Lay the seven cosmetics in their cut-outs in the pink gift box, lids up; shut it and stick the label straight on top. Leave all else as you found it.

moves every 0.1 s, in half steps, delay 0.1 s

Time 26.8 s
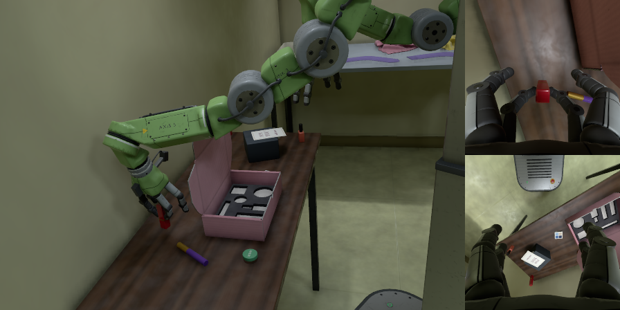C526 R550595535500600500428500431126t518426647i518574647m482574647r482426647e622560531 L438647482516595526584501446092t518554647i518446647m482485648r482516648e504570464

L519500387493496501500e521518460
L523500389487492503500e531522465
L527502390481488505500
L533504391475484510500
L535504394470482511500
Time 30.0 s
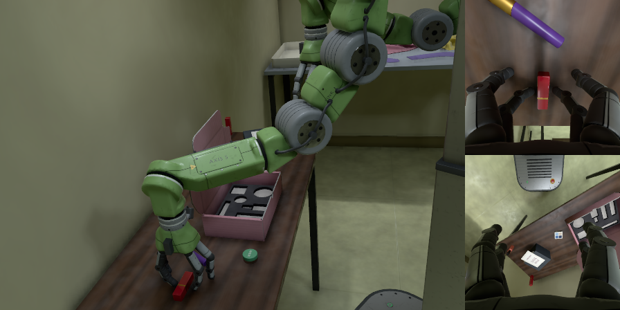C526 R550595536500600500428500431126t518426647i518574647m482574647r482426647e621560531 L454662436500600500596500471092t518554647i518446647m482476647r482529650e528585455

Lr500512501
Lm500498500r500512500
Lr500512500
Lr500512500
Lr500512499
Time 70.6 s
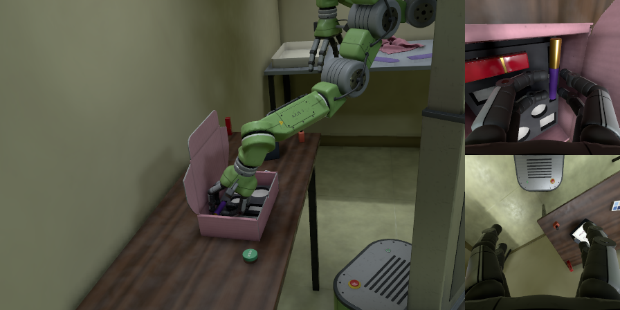C526 R572595608500600500427500432126t518426647i518574647m482574647r482426647e644560604 L478659494458589516418455535019t518536647i518500638m482503637r482535647e566584526

L503494500
L503488500r500502500
L504486499t500499500
L504486499
L503490500
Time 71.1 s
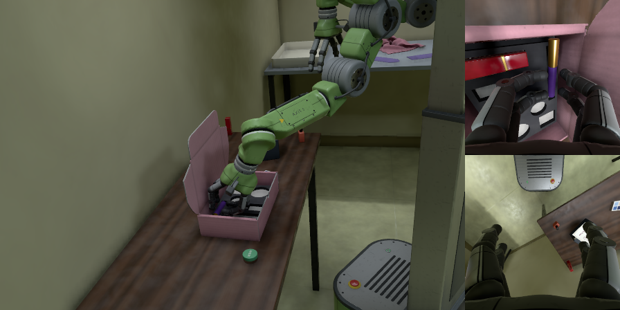C526 R572595608500600500427500431126t518426647i518574647m482574647r482426647e644560604 L478656494458589516418455535019t518535647i518500638m482503637r482537647e567583526

hold
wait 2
Lt500490499
hold
hold
Lt500497500
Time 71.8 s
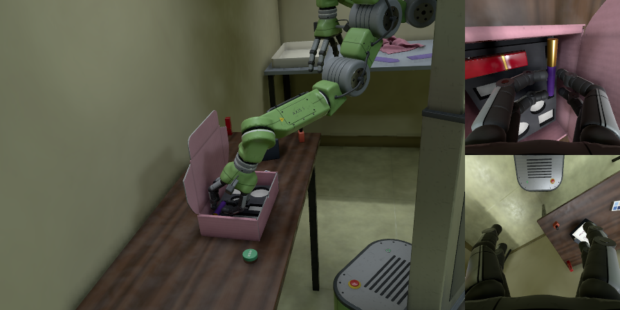C526 R572595608500600500427500432126t518426647i518574647m482574647r482426647e644560604 L478656494458589516418455535010t518526646i518500638m482503637r482537647e567583526

hold
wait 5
L503502500
L503504500
L503506500
L502504499
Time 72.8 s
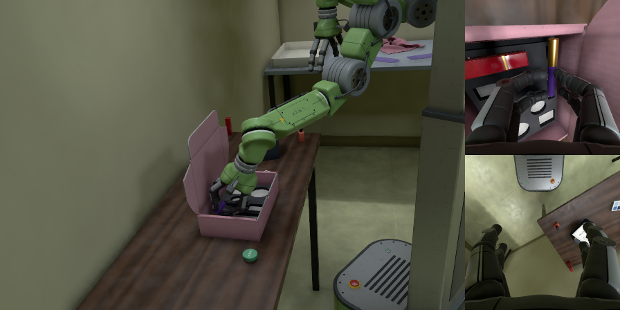C526 R572595608500600500427500431126t518426647i518574647m482574647r482426647e644560604 L478657494458589516418455535008t518525647i518500638m482503637r482537647e567583526

L502504499
hold
hold
L504500502t501499500
L503500503t501498500
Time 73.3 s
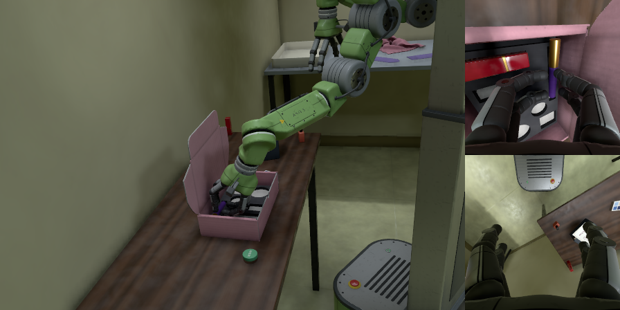C526 R572595608500600500427500431126t518426647i518574647m482574647r482426647e644560604 L478657494458589516418455535009t518525647i518500638m482503637r482537647e567583526

L502500506t501497500
L503500507
L505500509t499497499
L505500509
L505500509t498499499
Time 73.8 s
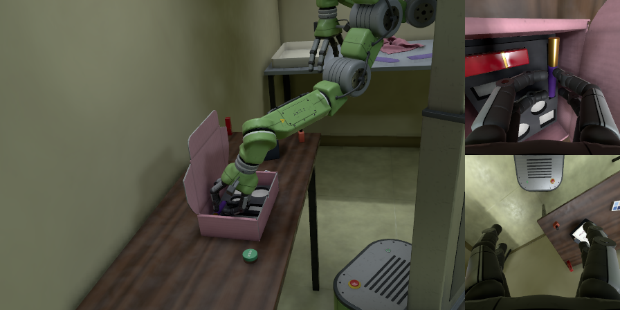C526 R572595608500600500427500431126t518426647i518574647m482574647r482426647e644560604 L478657496458589516418455535007t519523646i518500638m482503637r482537647e568584527

L505500509t498501500
Lt498502500
L503500503t499503501
L501498502t501502501
hold
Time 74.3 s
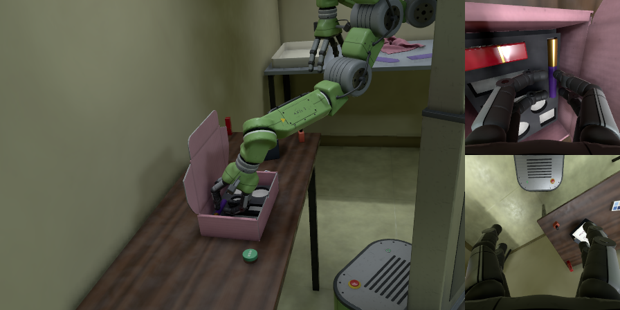C526 R572595608500600500427500432126t518426647i518574647m482574647r482426647e644560604 L479658497458589516418455535009t517526647i518500638m482503637r482537647e569584527

Lt502499500
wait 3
L503496500
L506490501
L510472500
L514454501
L517442502
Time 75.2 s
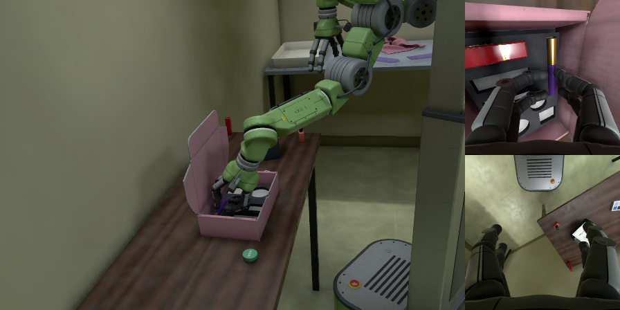C526 R572595608500600500427500432126t518426647i518574647m482574647r482426647e644560604 L480654497458589516418455535008t519525647i518500638m482503637r482537647e570583529

L518442503
L514454501
L510470500
L504486499
L503496500
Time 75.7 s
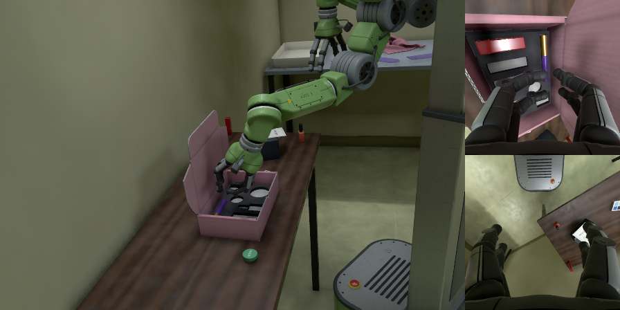C526 R572595608500600500427500432126t518426647i518574647m482574647r482426647e644560604 L483643497458589516418455535008t519525647i518500638m482503637r482537647e573581530

hold
hold
L503494500500504500500t500504500i500471509m500468510r500492500
L504490502497508500500t500510500i500466509m500463510r500497500
L504484502493512501500t500515500i500464507m500462507r500504500
L507480505490518503500t500517500i500474501m500473501r500512500
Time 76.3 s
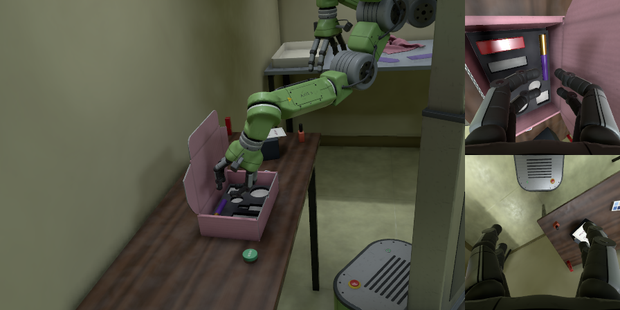C526 R572595608500600500427500431126t518426647i518574647m482574647r482426647e644560604 L483642497459590516419456538040t519531647i518475646m482476646r482533647e573580530

L507470505487524503500t500515500i500481500m500480500r500514500
L508466507484530503500e505502503
L506460508481534502500e504500505
L508462509481536502500e504498505
L506460508481536502500e503494503
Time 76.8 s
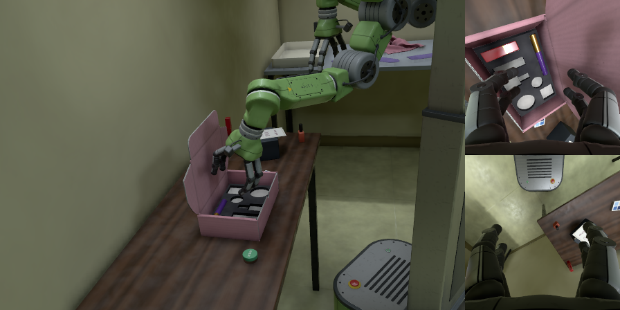C526 R572595608500600500427500432126t518426647i518574647m482574647r482426647e644560604 L484634499460591513433461563080t519548647i518452647m482452647r482548647e575580532

L508462507481534502500e503494503
L508460507481534502500e501494502
L509460508483536501500e501494502
L509460508483536501500e498494501
L508460507483536501500e497494500
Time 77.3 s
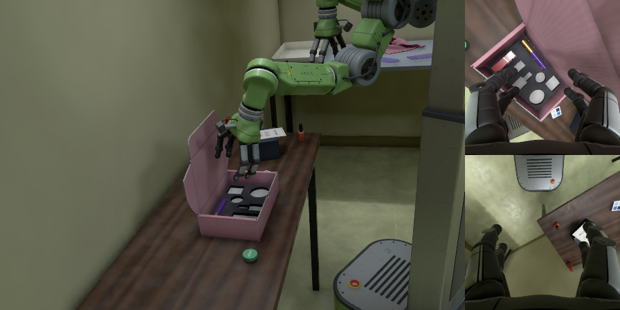C526 R572595608500600500427500431126t518426647i518574647m482574647r482426647e644560604 L486624501462592511457473586081t519548647i518452647m482451647r482548647e576579532

L508462507483536501500
L508460507483536501500
L508460507484536500500
L508460507483536498500
L508460507483536498500
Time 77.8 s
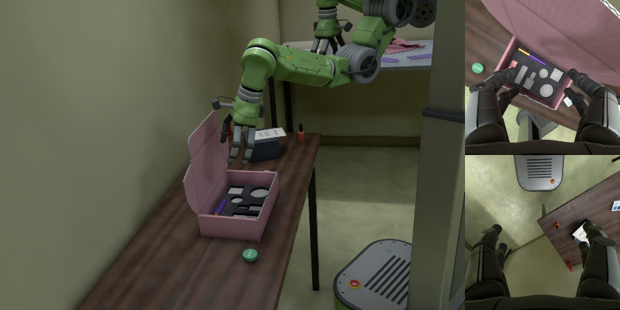C526 R572595608500600500427500431126t518426647i518574647m482574647r482426647e644560604 L488614502465593508488487598081t519548647i518452647m482451647r482548647e575577532

L506462508484536500500
L506460508484536500500
L508460507483536498500
L509460508483536498500
L509462508484536500500
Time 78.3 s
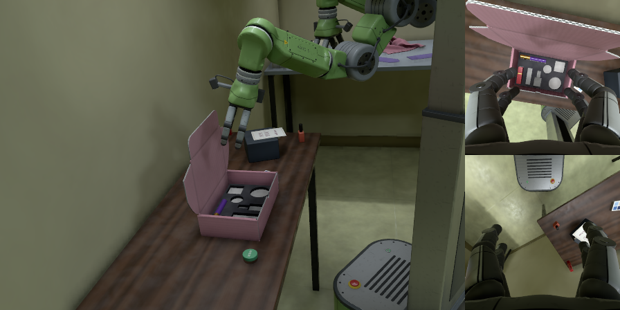C526 R572595608500600500427500432126t518426647i518574647m482574647r482426647e644560604 L489604504468594504520502598081t519549647i518452647m482451647r482548647e574574532

L506464508486536499500
L505464509485536497500
L503466510485538497500
L502470512485538497500e486494499
L499472511485536497500e485494497
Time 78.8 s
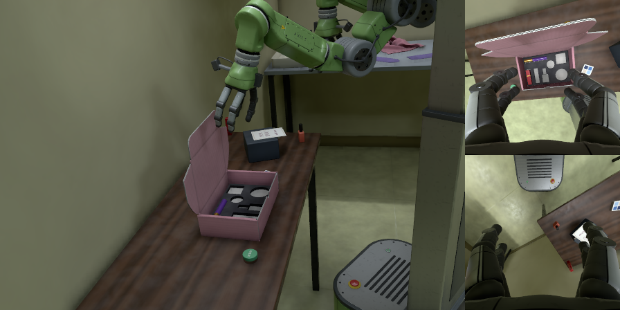C526 R572595608500600500427500431126t518426647i518574647m482574647r482426647e644560604 L490595506470595501551515585081t519549647i518452647m482451647r482548647e572572532

L497474515487536497500e484492500
L494476518487536497500
L491480518486538496500
L490482519485538497500e487484500
L486484521486536496500
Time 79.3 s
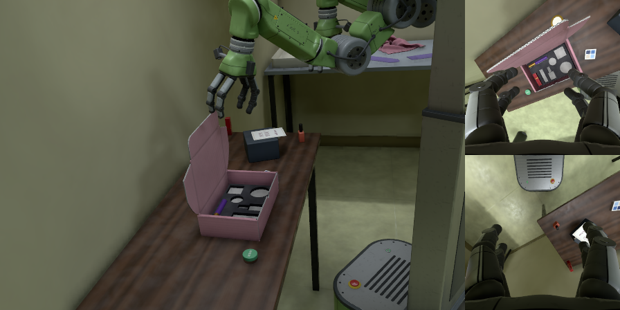C526 R572595608500600500427500431126t518426647i518574647m482574647r482426647e644560604 L488590510473596498576522561081t519549647i518452647m482451647r482548647e568569531

L486488524486536496500
L483490524486538496500
L482492525487538497500
L479494528489538496500
L477498529488536494500
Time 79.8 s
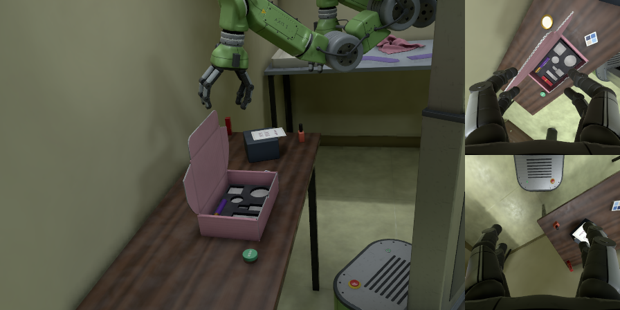C526 R572595608500600500427500431126t518426647i518574647m482574647r482426647e644560604 L484587516475597495592525530081t519549647i518452647m482451647r482548647e563567532

L477498529486536496500
L476498530486538496500
L476498530488538494500
L477498529489538493500
L477498529491538495500
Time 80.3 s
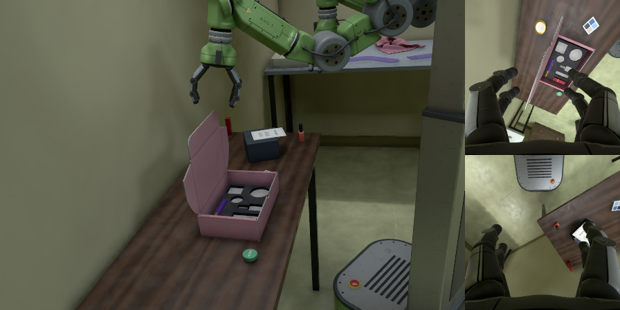C526 R572595608500600500427500431126t518426647i518574647m482574647r482426647e644560604 L477587524478597492598521494081t519549647i518452647m482451647r482548647e555566534

L477498529489538496500
L477500529488536494500
L477498529489536493500
L477498529489538493500
L478498530489538493500
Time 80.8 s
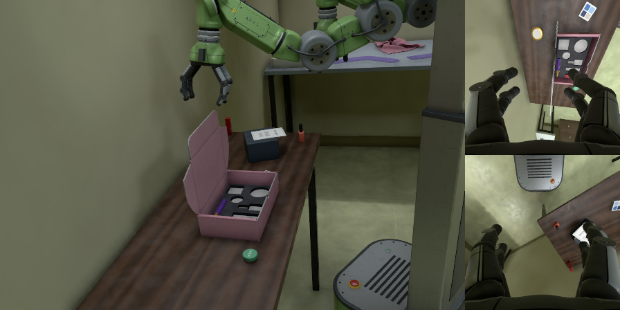C526 R572595608500600500427500431126t518426647i518574647m482574647r482426647e644560604 L470587531481598489591513461081t519549647i518452647m482451647r482548647e547565537

L478500530489538493500
L478498530491538495500
L477500529492538493500
L479502528491536492500
L482504525491538492500
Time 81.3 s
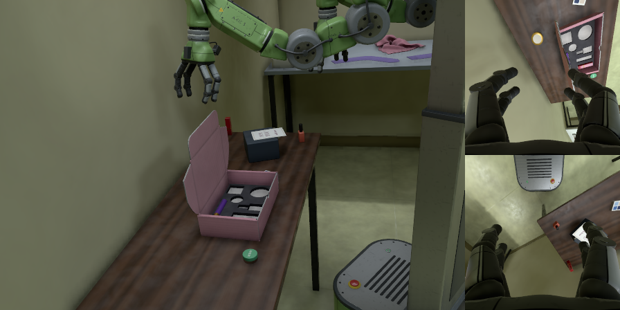C526 R572595608500600500427500431126t518426647i518574647m482574647r482426647e644560604 L463588539483598486573503431081t519549647i518452647m482451647r482548647e540564540

L485508523491538492500
L485510520491538492500
L488514517491538492500
L490516516491538492500
L492520512491536492500
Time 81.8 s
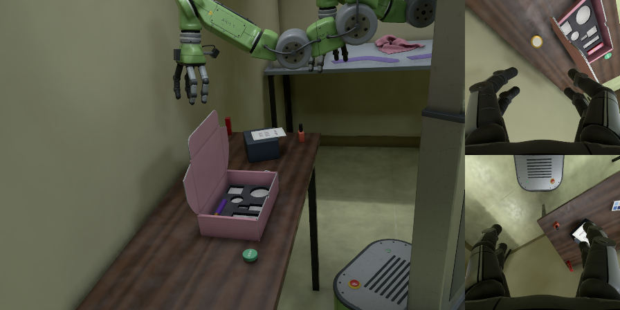C526 R572595608500600500427500431126t518426647i518574647m482574647r482426647e644560604 L459591544486598483545491411081t519549647i518452647m482451647r482548647e535565544

L493524511492536491500
L496528508492538491500
L499530506492538491500
L503532503492538491500
L503534500491538489500
